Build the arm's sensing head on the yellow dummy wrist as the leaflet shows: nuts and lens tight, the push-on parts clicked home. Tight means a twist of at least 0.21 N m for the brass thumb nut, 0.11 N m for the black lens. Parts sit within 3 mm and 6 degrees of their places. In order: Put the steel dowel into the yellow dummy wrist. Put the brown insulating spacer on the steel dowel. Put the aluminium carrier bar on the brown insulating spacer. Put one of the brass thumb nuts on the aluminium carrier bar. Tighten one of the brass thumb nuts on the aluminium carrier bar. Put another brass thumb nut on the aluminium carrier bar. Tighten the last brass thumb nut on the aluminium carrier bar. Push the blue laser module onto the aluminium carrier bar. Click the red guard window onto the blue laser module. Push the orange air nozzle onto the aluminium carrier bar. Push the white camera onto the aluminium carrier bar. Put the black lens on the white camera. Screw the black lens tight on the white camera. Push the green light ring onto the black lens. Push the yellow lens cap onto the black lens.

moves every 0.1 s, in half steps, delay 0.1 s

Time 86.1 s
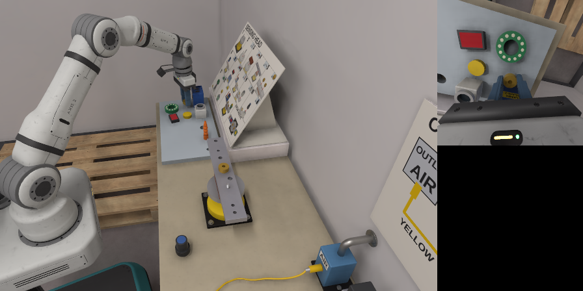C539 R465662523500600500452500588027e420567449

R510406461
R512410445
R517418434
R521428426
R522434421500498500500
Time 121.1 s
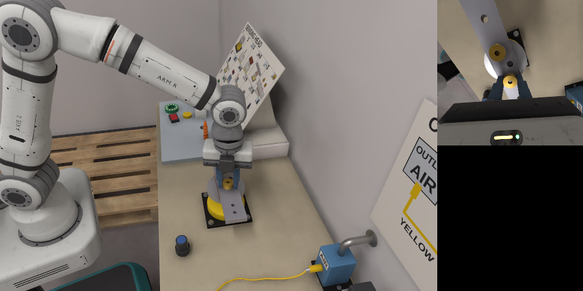C539 R504643386500600500599500488027e421542385

hold
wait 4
R500496500500502500511
hold
hold
R499498498
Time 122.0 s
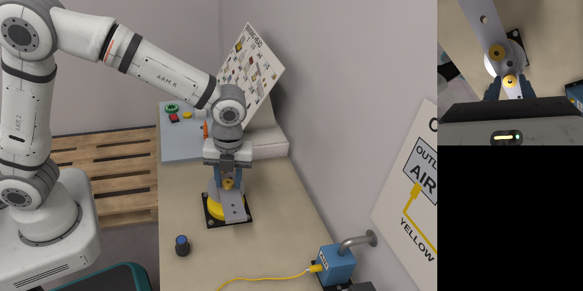C539 R504643386500600500599500486038e421542385

hold
R500500500
hold
hold
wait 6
R500494500
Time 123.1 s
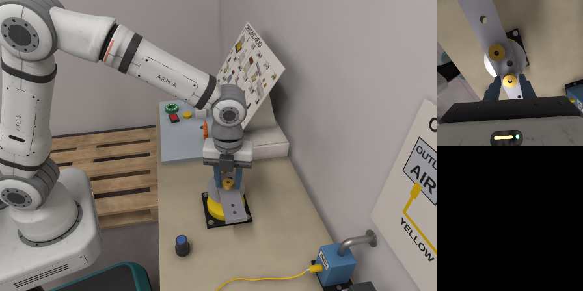C539 R504643386500600500599500486038e421542385

R498482501500500500536
R498462504500496497500
R499446513500492493500
R493436539500484486500
R486434571501478480500
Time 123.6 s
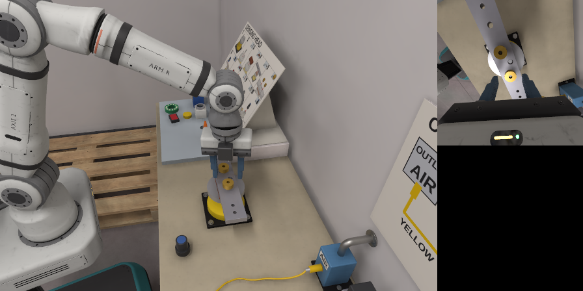C539 R504634388504600500599496491054e417540386

R480448590501472477500
R479466595502470479500
R480478597502468479500
R480484597501468480500
R479490595502466482500
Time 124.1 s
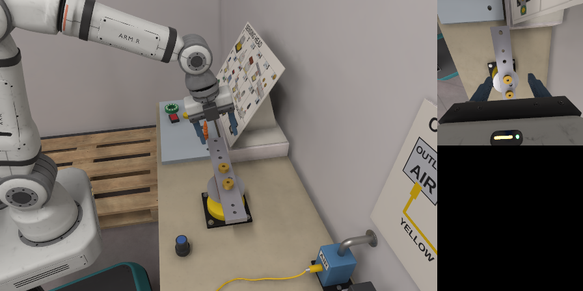C539 R499623413524597505595476518074e400536389

R481496594501466484500
R481498594502464489500
R478500594500462493500
R477504592498462494500
R475508593498462497500
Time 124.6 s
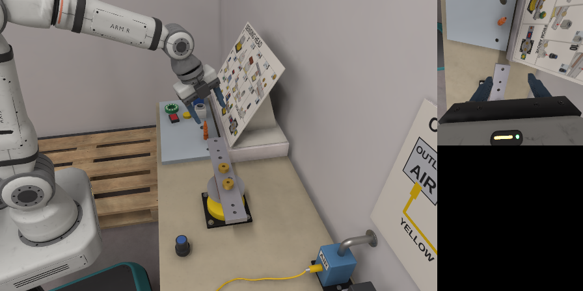C539 R493622439532594514581466548074e395535392

R477508592498462497500
R479508591498462497500
R479510591497462495500
R479512591497462495500
R479514591497462495500
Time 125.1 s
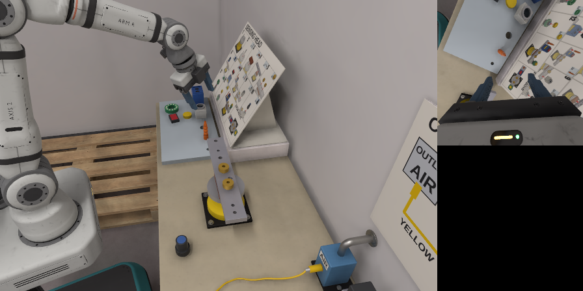C539 R486624464529593521557465574074e399536398

R479514591497464495500
R478516594495464493500
R477520592493464493500
R479522591488464494500
R480522590484466494500
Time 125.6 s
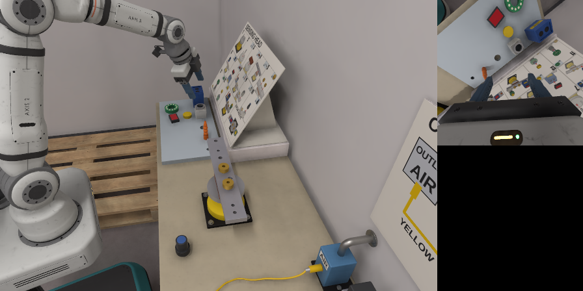C539 R480629489526593525527468591074e405540409

R481526591481468491500
R481528591480470489500
R482532593478472489500
R485540594478474489500
R489548589479478491500
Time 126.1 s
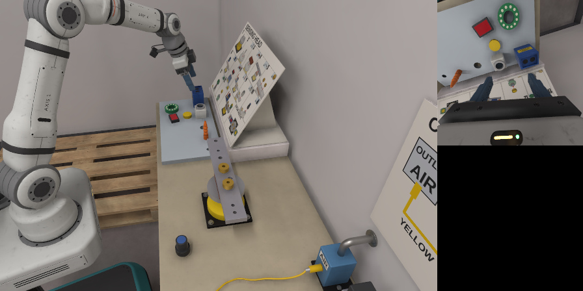C539 R475637514529595514497487599074e411549429

R494548575481482491500
R500542549487488492500
R503530522494492495500
R503514505
R503504500
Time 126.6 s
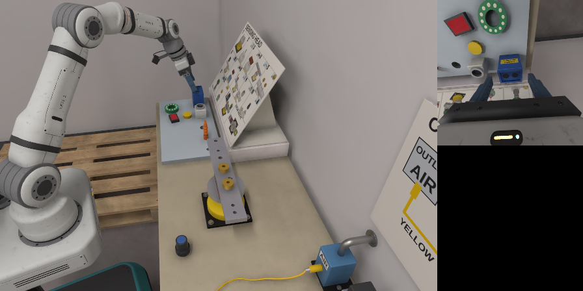C539 R474648528534594506484500599074e414562446

R500500500500500500500
hold
hold
R504512499
R508526501
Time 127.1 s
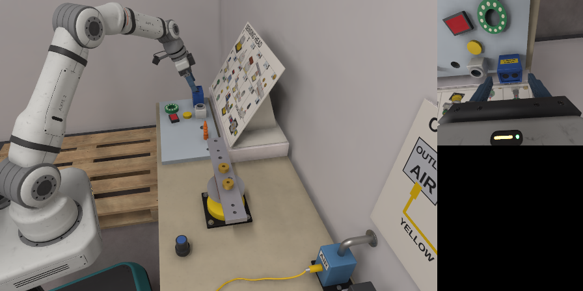C539 R474648528534594506483500599074e414562447

R514536502
R514536502
R511528502
R507520500500500500460
R504510499500500500460
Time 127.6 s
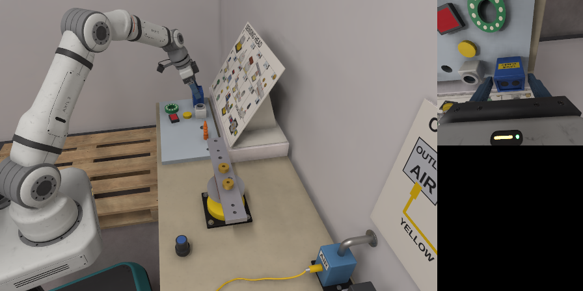C539 R477657529534594506483500599074e417566450

R503506500500500500460
R500502500500500500460
R500500500500500500460
R500500500500500500490
R500500500500500500490
R500500500500500500490
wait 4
R500494500
R500484500
